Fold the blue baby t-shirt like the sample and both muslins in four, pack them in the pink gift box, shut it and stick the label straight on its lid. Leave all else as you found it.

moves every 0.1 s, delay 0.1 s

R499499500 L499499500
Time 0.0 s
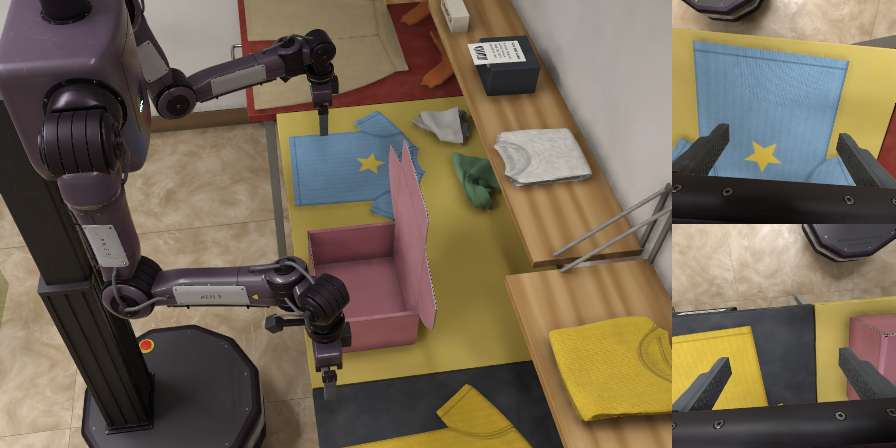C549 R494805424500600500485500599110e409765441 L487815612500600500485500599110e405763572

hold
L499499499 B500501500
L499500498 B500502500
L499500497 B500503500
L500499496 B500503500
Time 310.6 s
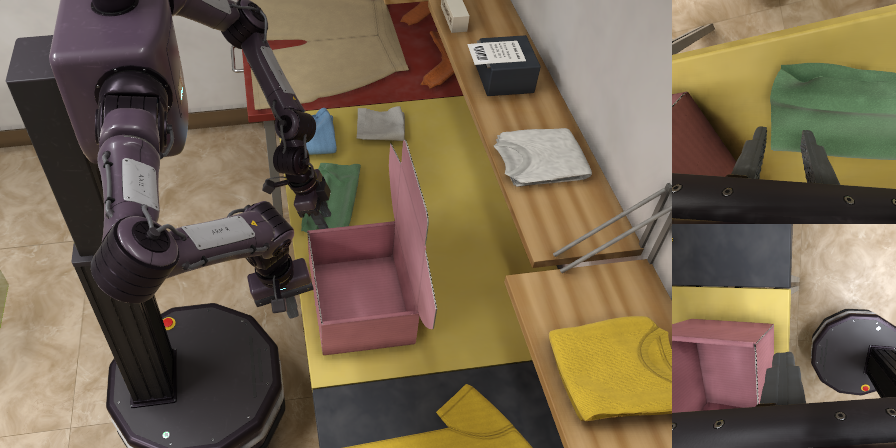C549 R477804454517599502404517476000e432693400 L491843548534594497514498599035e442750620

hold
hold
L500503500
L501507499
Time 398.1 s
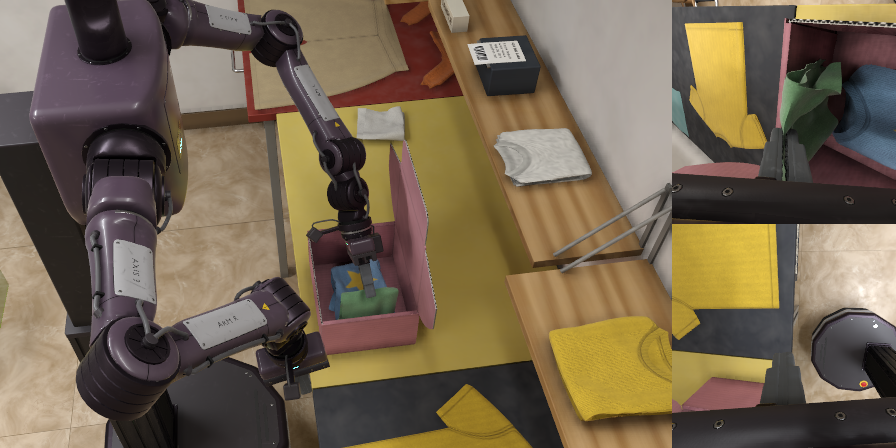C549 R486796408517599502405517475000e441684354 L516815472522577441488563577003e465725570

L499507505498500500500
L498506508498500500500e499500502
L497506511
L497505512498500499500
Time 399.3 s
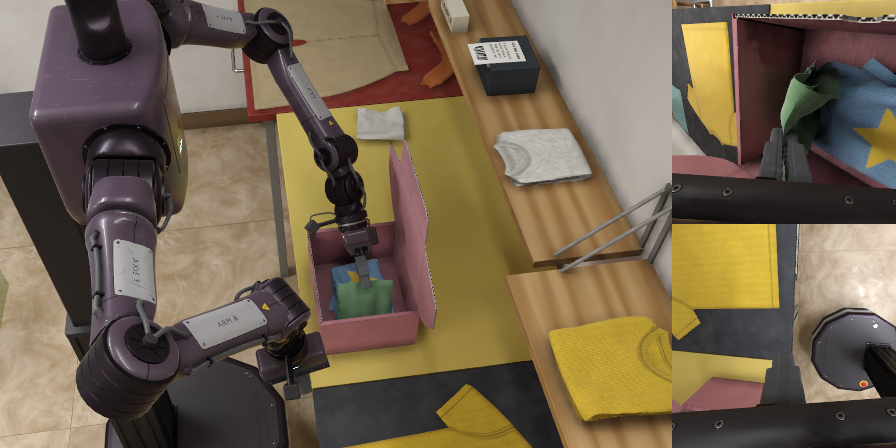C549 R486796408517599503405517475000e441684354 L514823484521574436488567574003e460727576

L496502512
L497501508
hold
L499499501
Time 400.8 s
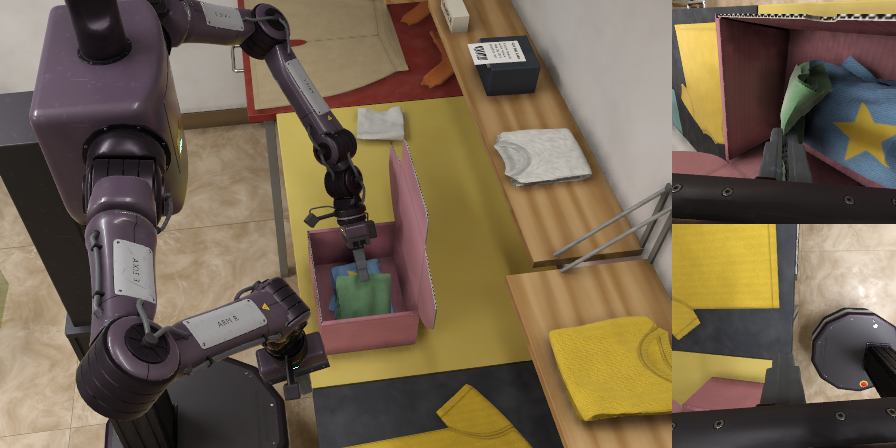C549 R486796408517599503405517475000e441684354 L513824490521576438487565575003e458727579

L497505512507501501500
L497505511506501501500
L497505511506500501500
L497506511507500502500
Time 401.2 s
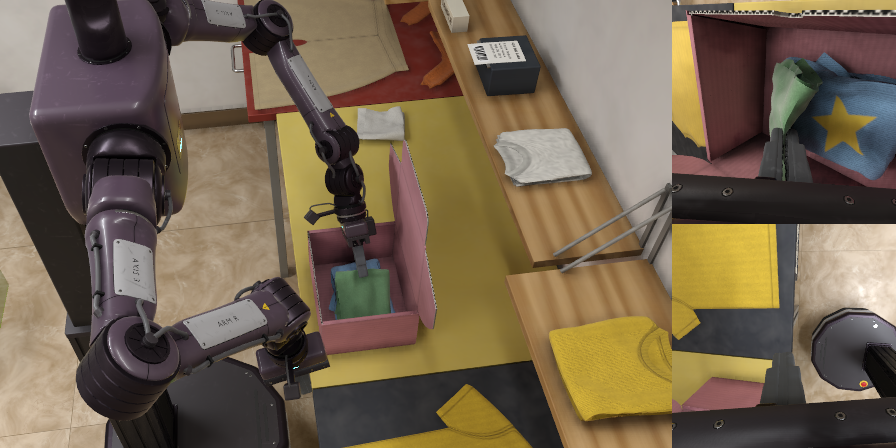C549 R486796408517599503405517475000e441684354 L513827495519582446487557581003e460724579

L497506510508500502500
L498506510508500501500
L497507511507501502500
L497507510507501502500
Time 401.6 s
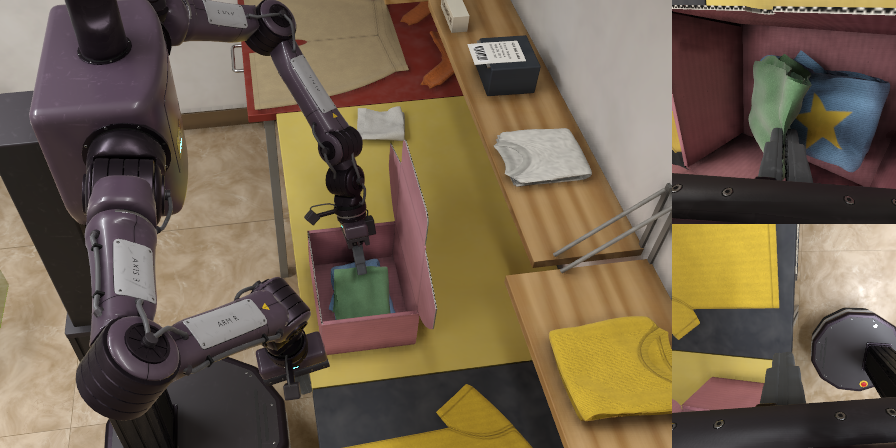C549 R486796408517599503405517475000e441684354 L512830499517588456486547587003e462723577

L497506509507500502500
L498506508507500502500
L498505508507500501500
L498505506506500501500
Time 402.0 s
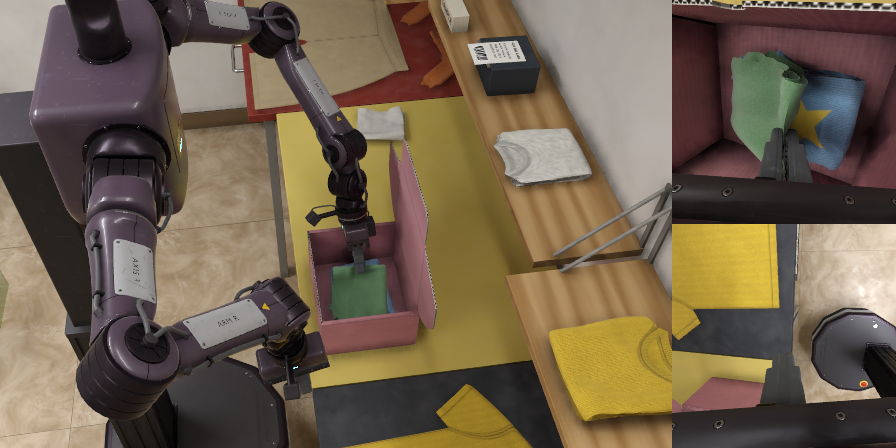C549 R486796408517599502405517475000e441684354 L511833503513593465485537592003e464723574

L499505506506500501500
L498505506506500502500e507499489
L498504505505500502500e508497489
L499502503503501501500e504499493
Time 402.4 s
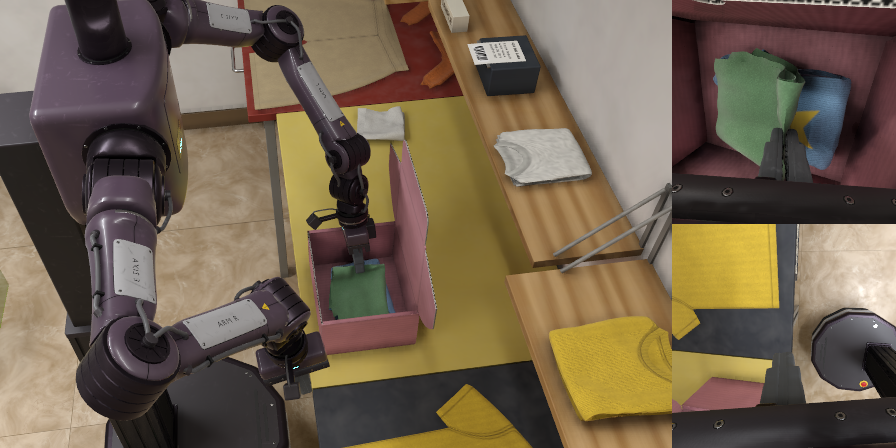C549 R486796408517599502405517475000e441684354 L511835505511596474484528595003e466723571

Le502500496
hold
hold
hold
hold
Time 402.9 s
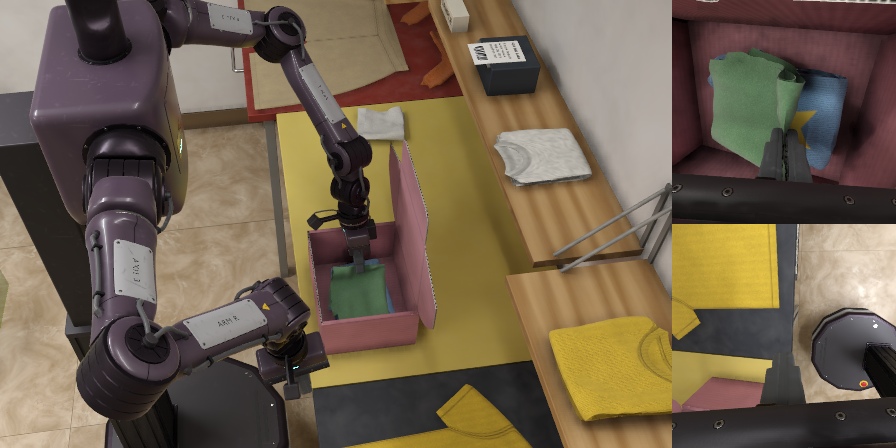C549 R486796408517599503405517475000e441684354 L511836505510596475485526595003e467722569

L498499503501499500514
L498500504502499500517
L498500505502500500500
L498499506503500500527
L498499507503500500500
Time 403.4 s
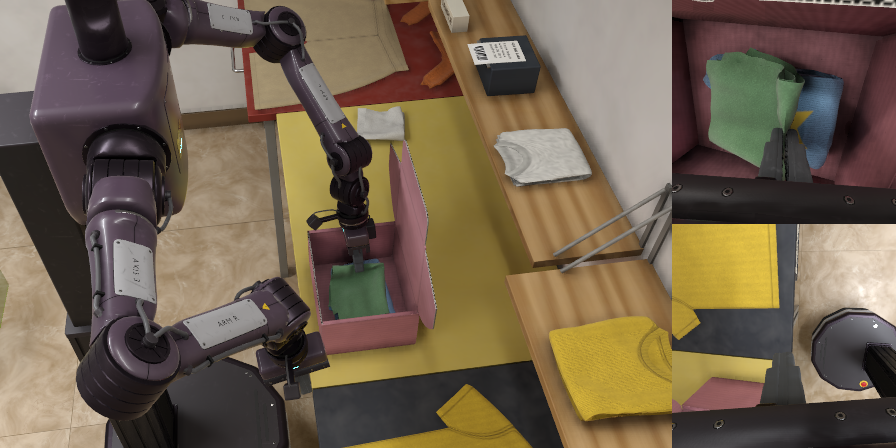C549 R486796408517599503405517475000e441684354 L511836507510597477484524596003e467722569

L497499506502500500519
L497498507502500500500
L498496508502500500500
L498493508502500500500
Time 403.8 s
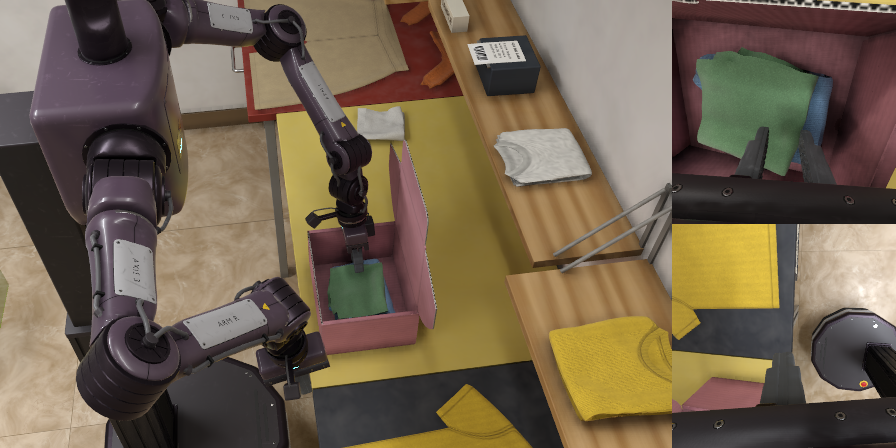C549 R486796408517599503405517475000e441684354 L510836509510598481484520597031e467721570

L498491508502500500500
L498490507503500500500
L498489506503501499503
L497487505503501499500
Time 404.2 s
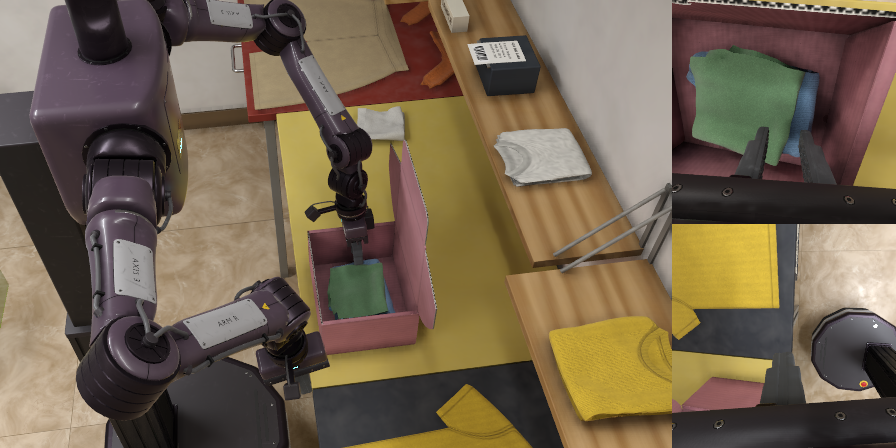C549 R486796408517599503405517475000e441684354 L510832512510598485484517597031e467719572

L497486505502501499500
L497484504502501499500e503488503
L497482504503501499500
L497480504503501499500
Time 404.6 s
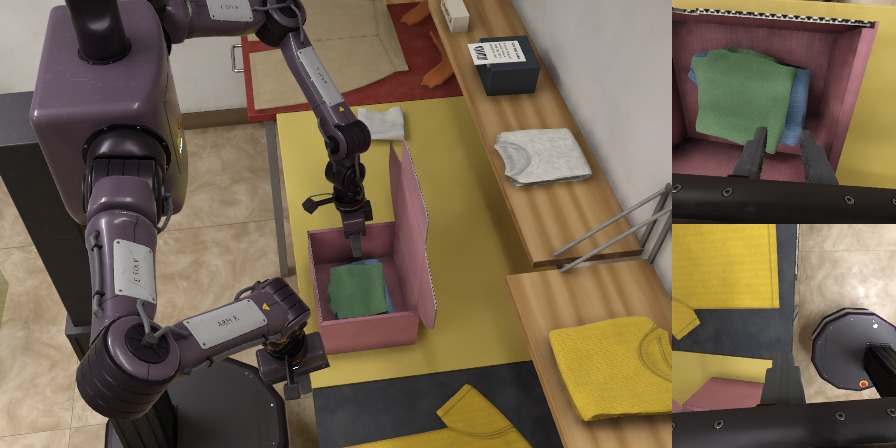C549 R486796408517599503405517475000e441684354 L509826514512599488486513598034e468715574

L497478503502501499500
L497476503503502499500
L496478502503501499500
L497486501
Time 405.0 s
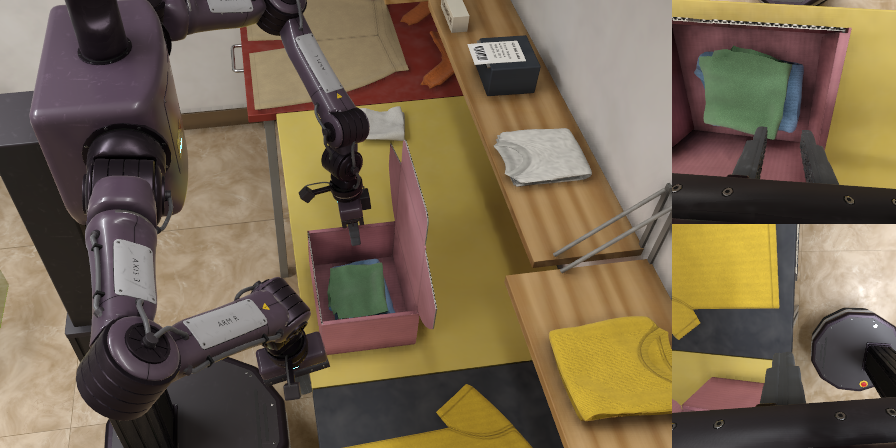C549 R486796408517599503405517475000e441684354 L508817515513599492488509599034e468709577

L498495501
hold
hold
L498496512501501499500
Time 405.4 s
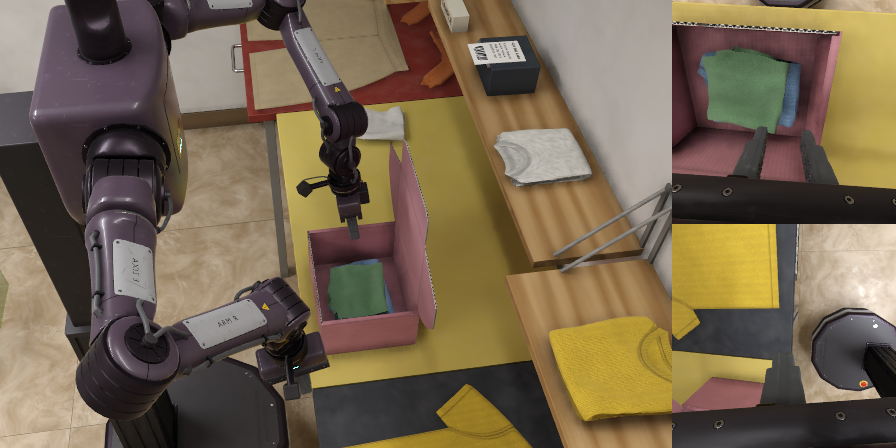C549 R486796408517599503405517475000e441684354 L508813515514599494488508599034e468708578

L496493525503502499500e494490513
L495492532504501498500e492488515
L496492533504501498500
L496492534503501499500
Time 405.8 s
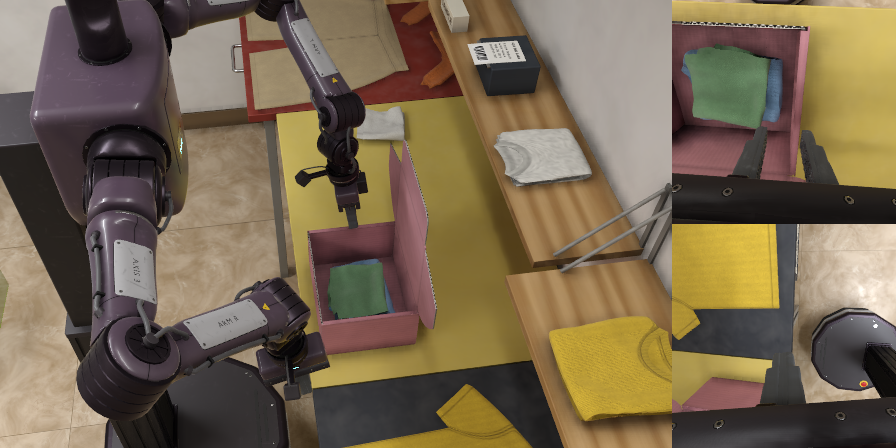C549 R486796408517599503405517475000e441684354 L507811524515599497490504599034e465704583

L497492536503501499500
L498492539502501498500
L498492542501502497500e477489523
L498492545501502497500e475487523
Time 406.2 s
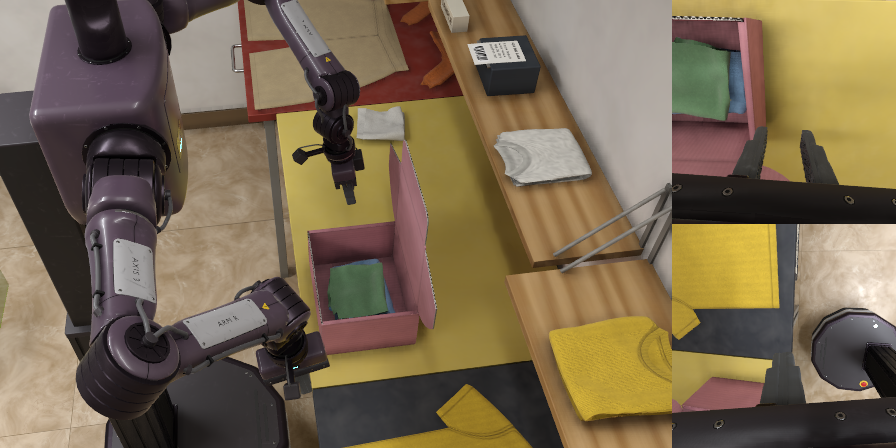C549 R486796408517599503405517475000e441684354 L506808540518598501492500600034e458701592

L499492548500501497500e471489523
L499492549500501497500e469492521
L500492550500502497500e469494518
L502493548500502497500e473494514
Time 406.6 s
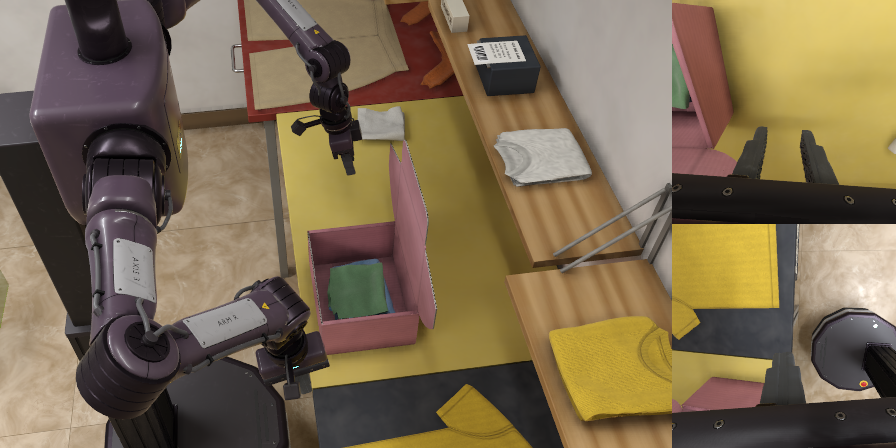C549 R486796408517599503405517475000e441684354 L506804560522598501494500600034e444696602

L504494545500502497500
L504494543
L505495541500501498500
L507495540
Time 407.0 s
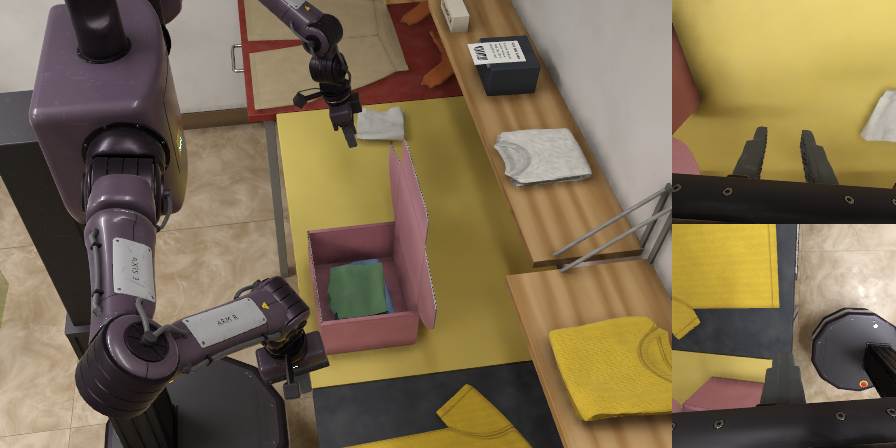C549 R486796408517599502405517475000e441684354 L507802580526597500497500600034e433694608

L507495540501501498500
L509495539501501498500
L510495538500501498500e502498500
L512496537500501498500e507498498
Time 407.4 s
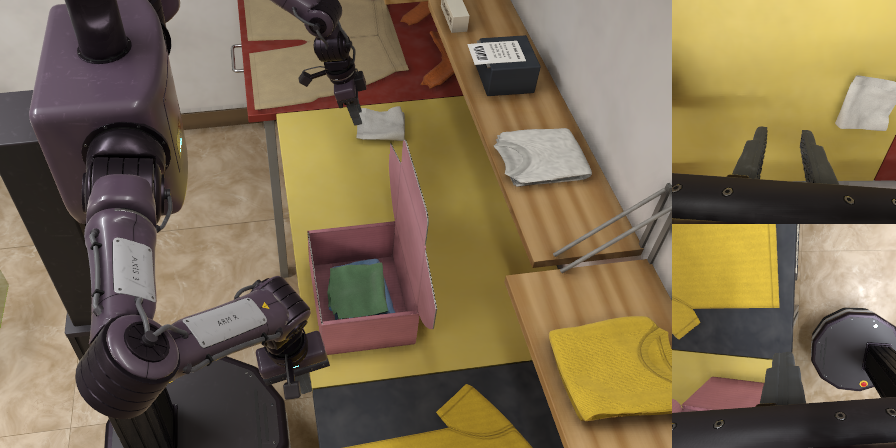C549 R486796408517599502405517475000e441684354 L511800598528596500499500600034e429693609

L513496537500501498500e510498497
L514496536500500498500e513500496
L515496536501500498500
L516497534501501498500
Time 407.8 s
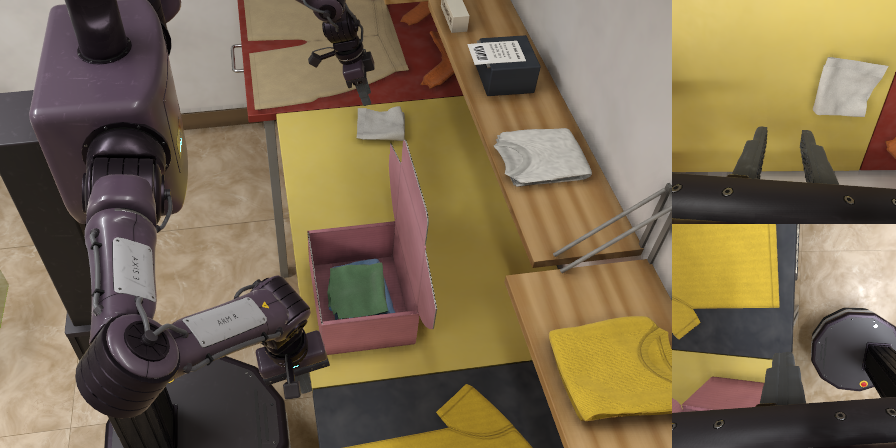C549 R486796408517599502405517475000e441684354 L517799615531595500500500600034e432693608

L517497533500501498500
L518498532500501498500
L517498529
L510498517
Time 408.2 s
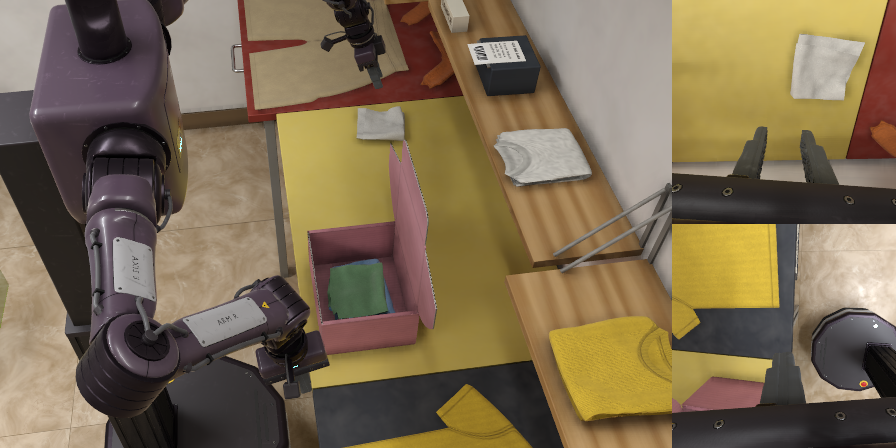C549 R486796408517599502405517475000e441684354 L525798630533594499502500600034e440695605

L502498505
hold
hold
L499499499500500499500
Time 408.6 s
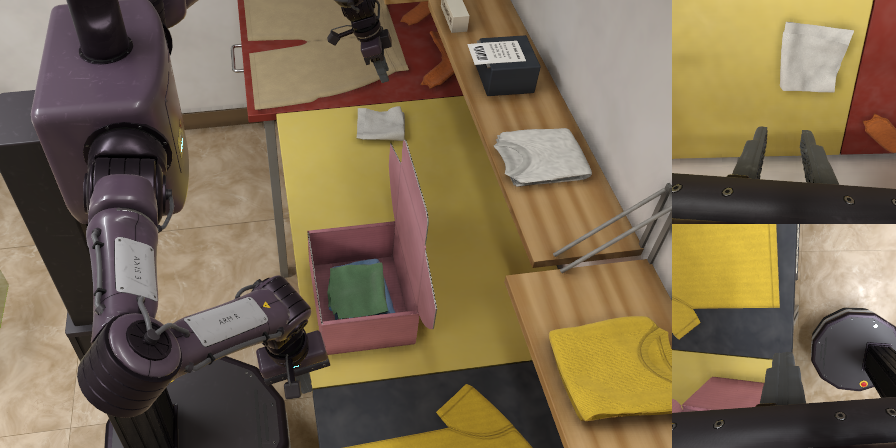C549 R486796408517599502405517475000e441684354 L528798634533594499502500600034e444697603

hold
R500501499 L499501500
R499505499e499510499 L499505500e504506498
R498511499e499515500 L499510499e504512498
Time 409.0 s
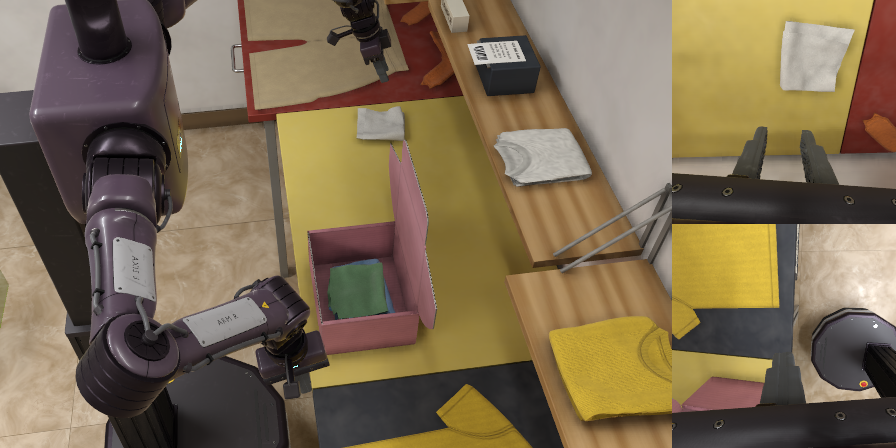C549 R486796408517599502405517475000e441684354 L528798634534594499502500600034e444697603

R498517499e500521500 L499515498e503518498
R499522499e499527499 L499521499e504522497
R499523499e499529499 L498523500e505524497
R499519499e499524499 L499519499e504520497
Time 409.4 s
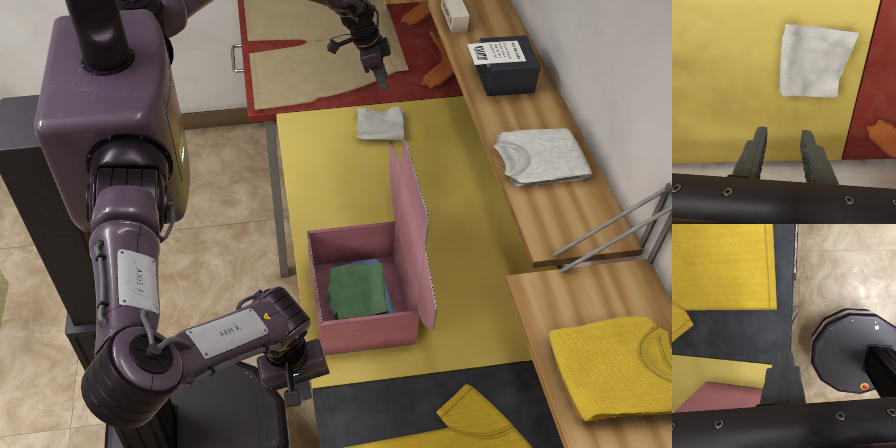C549 R486803408517599502405517475000e441692353 L528805634534594499502500600034e444704602

R499516499e500520500 L499515499e503517498
R498516499e500520500 L498514499e502518499
R498516499e499520500 L498515500e503518498
R499514500e499519500 L498515500e503517498
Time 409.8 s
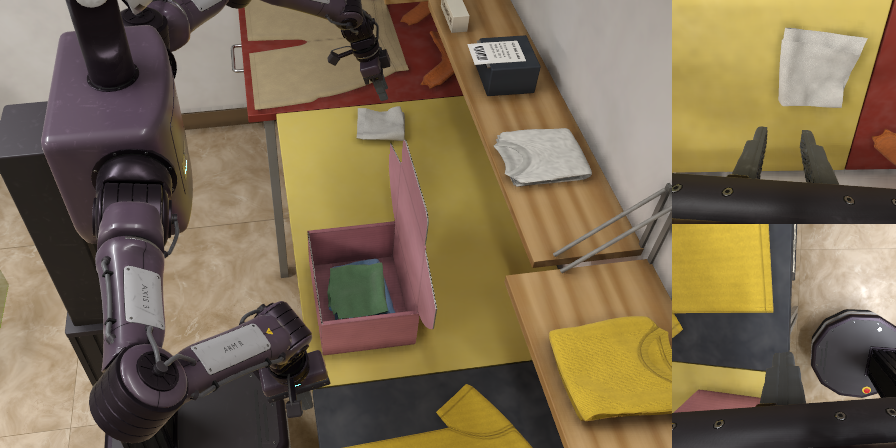C549 R486812408517599502405517475000e441700353 L528813634534594499502500600034e444712602

R499517500e499522500 L499516499e503519498
R499516499e499521500 L499516499e503519498
R499516499e499520500 L499516499e503518498
R499517499e500521500 L499516499e503519499
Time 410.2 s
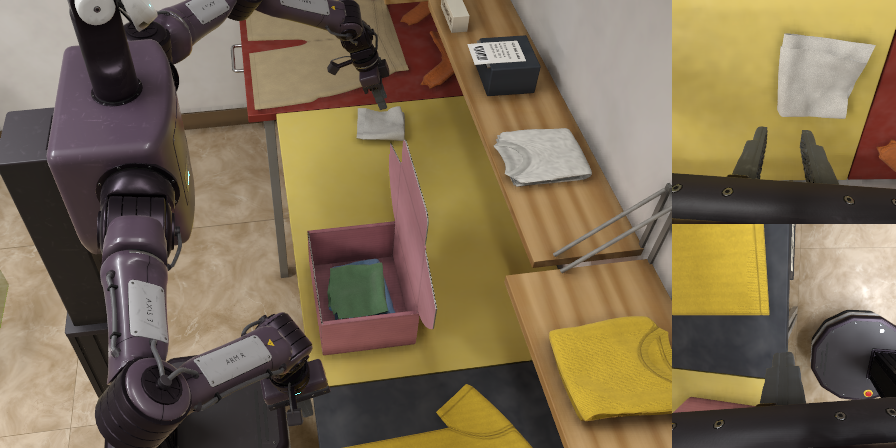C549 R486819408517599502405517475000e441708353 L528821634534594499502500600034e444719602

R498519499e500523500 L498518499e502521499
R498520499e500524500 L498519499e503522498
R499515499e500519500 L499515499e503518498
R499515499e499519500 L499514500e503517498
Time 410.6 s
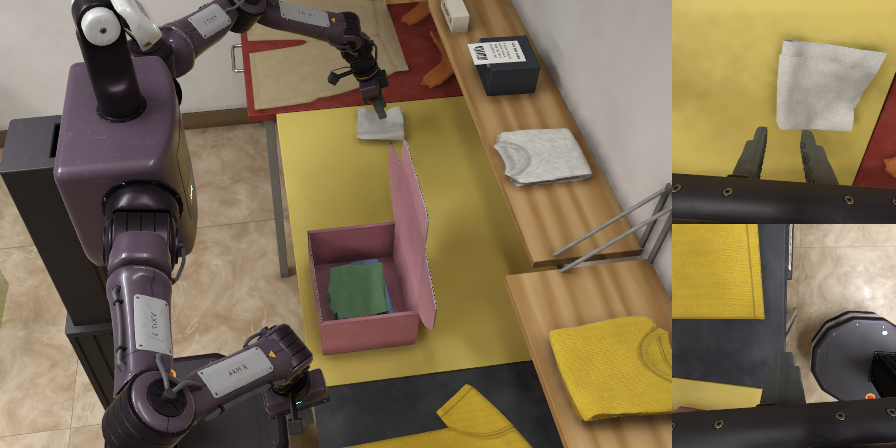C549 R486827408517599502405517475000e441716353 L528829634534594499502500600034e444728602

R499516499e499521500 L499515500e503518498
R498517499e499521500 L498516499e503518499
R499516499e500520500 L499515499e503518499
R499513499e501516500 L499512500e502517499
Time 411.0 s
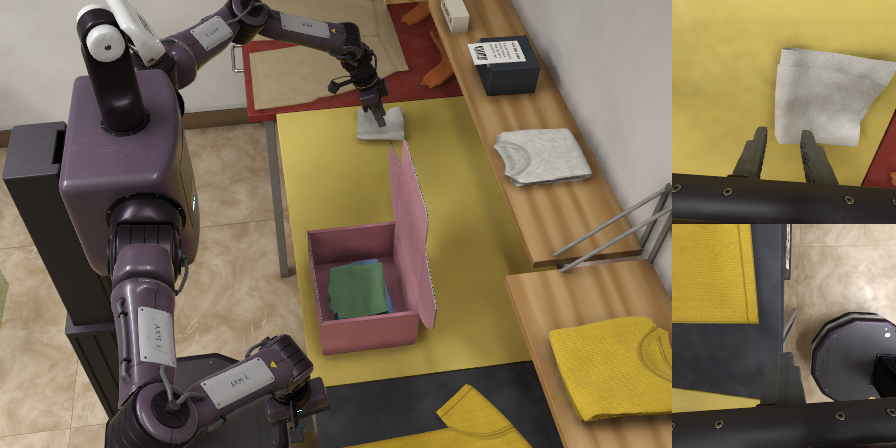C549 R486834408517599502405517475000e441723353 L528836634534594499502500600034e444735602

R499507499e501510500 L499507499e501511500
Le502506500
hold
hold
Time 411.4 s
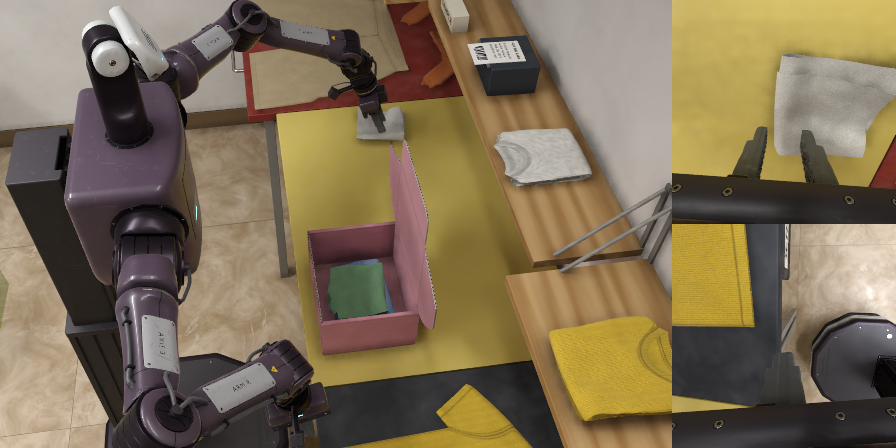C549 R486838408517599502405517475000e441727354 L528840634534594499502500600034e444739603

hold
hold
L499503499
L499506499
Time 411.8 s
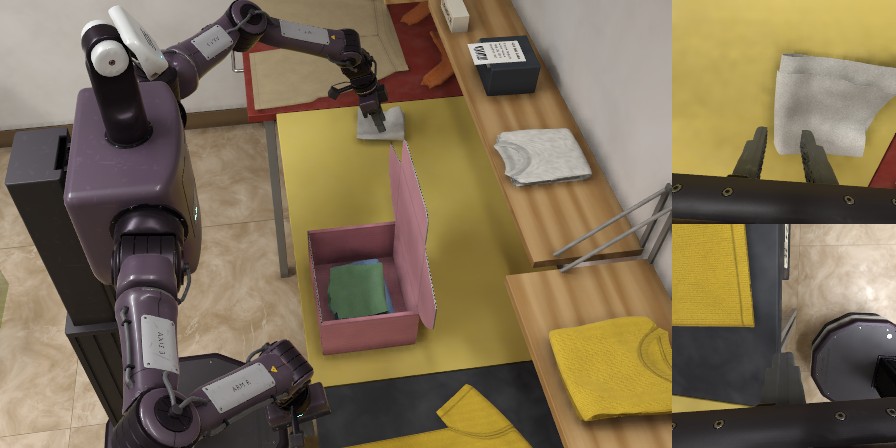C549 R486838408517599502405517475000e441727354 L528840634534594499502500600034e444739603

L500507499
L500507499
L499506499
L499506499
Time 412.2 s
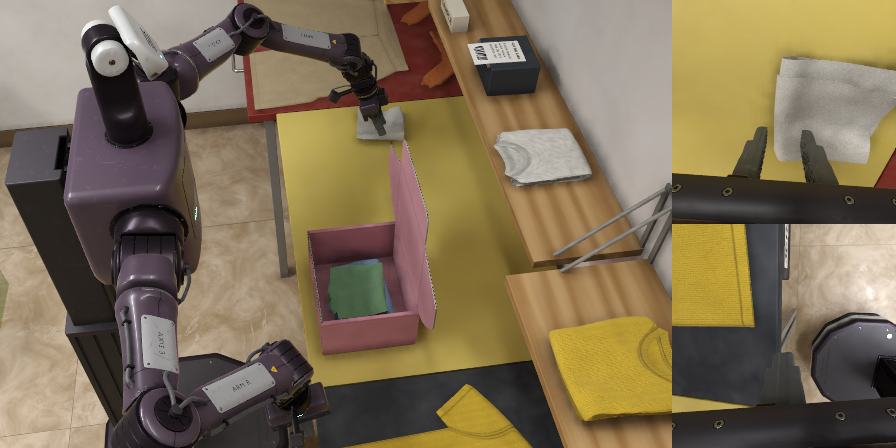C549 R486838408517599502405517475000e441727354 L528843634534594499502500600034e445741602

L499507498
L500507498
L500506499
L499506499
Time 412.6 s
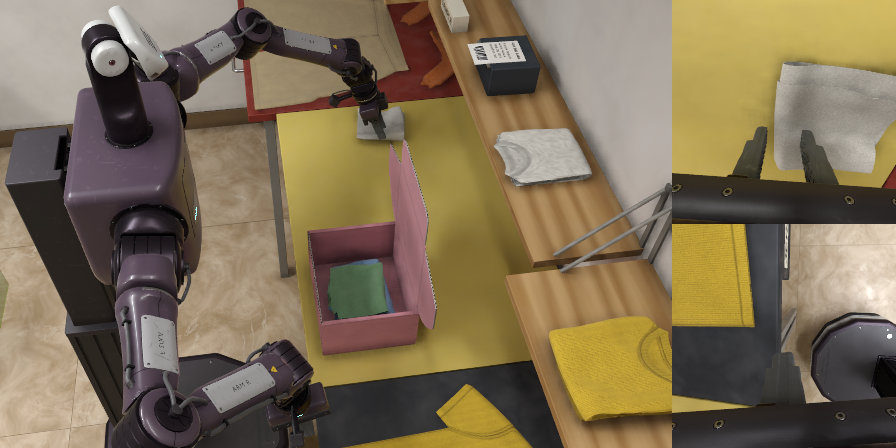C549 R486838408517599502405517475000e441727354 L529847634534594499502500600034e446744601

L499506499
L499506499
L499504498
hold
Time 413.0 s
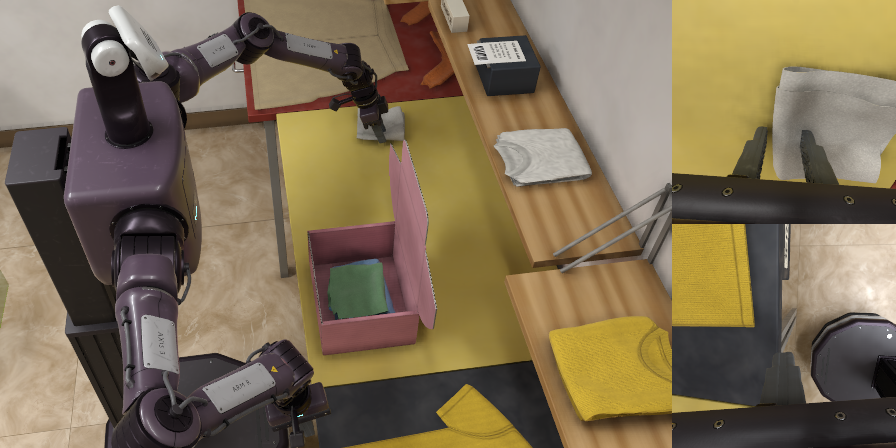C549 R486838408517599502405517475000e441727354 L529850634534594499502500600034e447746600

hold
hold
L499499500
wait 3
L499501499
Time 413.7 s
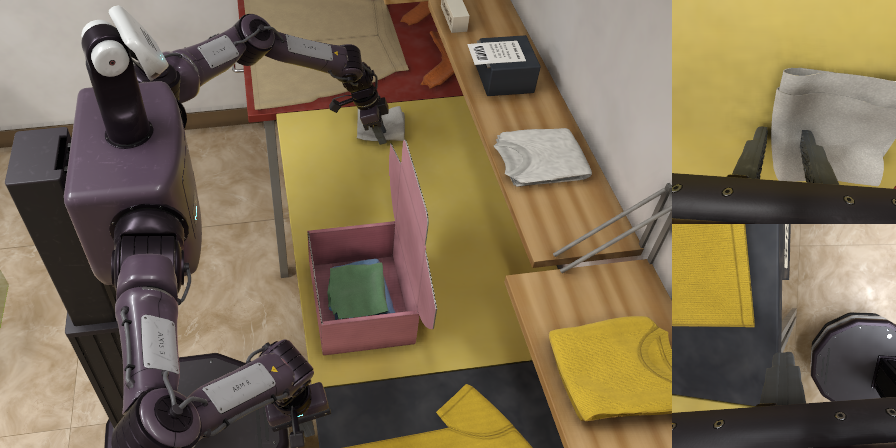C549 R486838408517599502405517475000e441727354 L529850633534594499502500600034e447746599

hold
L499501499500500500497
L498502500
L498502501500500500491
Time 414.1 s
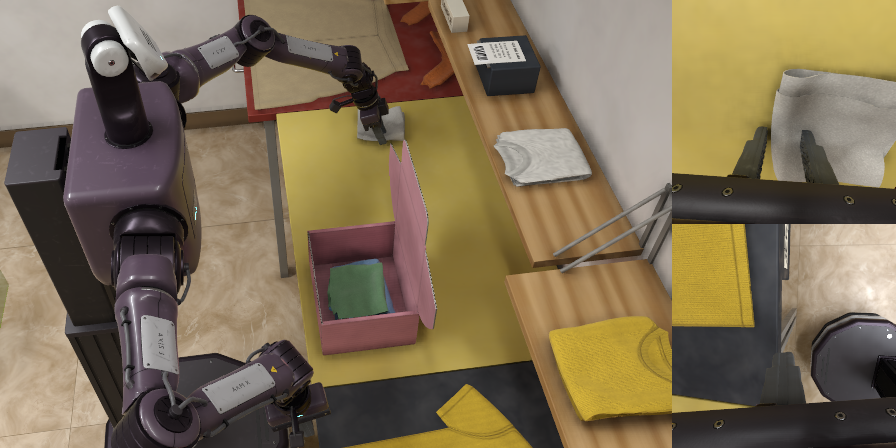C549 R486838408517599502405517475000e441727354 L529851633534594499502500600034e448747599

L498502502
L499502501500500500494
L498503502
L498503501500500501495
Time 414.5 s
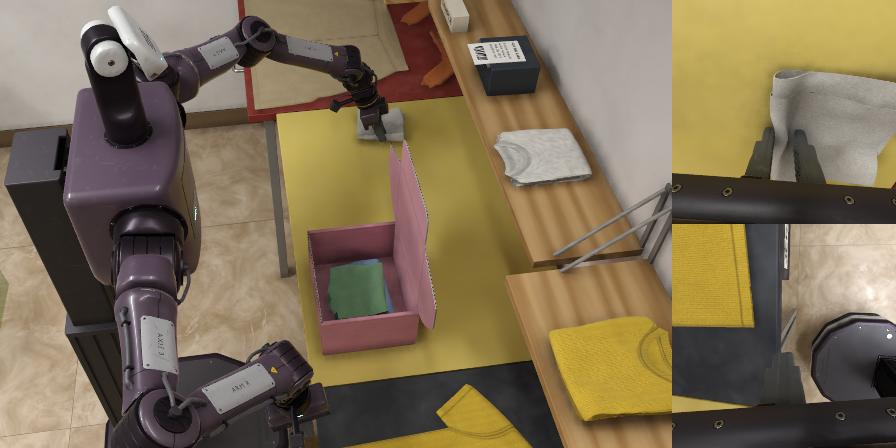C549 R486838408517599502405517475000e441727354 L529851634535594500502500600019e448747599

L498503502
L498503502500500500495
L498502502
L498503502500500500495
